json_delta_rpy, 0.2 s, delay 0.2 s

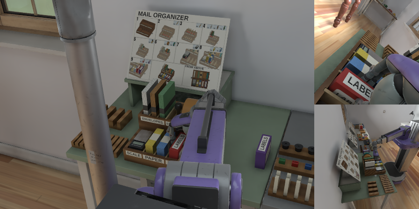R 546 257 873, 0 8 -100, 3 100 8, 29, tips 16 24 122, 25 68 123, 6 69 123, -8 29 64, -17 31 56. Base. Camera -569 -230 1822, 75 38 -54, 41 -91 -7

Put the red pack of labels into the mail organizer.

{"arm": {"grip": 0.15, "thumb": {"thumb_x": 0.6, "thumb_y": -6.5, "thumb_z": 2.7}, "index": {"index_x": 0.1, "index_y": 2.6, "index_z": 0.2}, "middle": {"middle_x": -0.4, "middle_y": 1.7, "middle_z": 0.2}}}
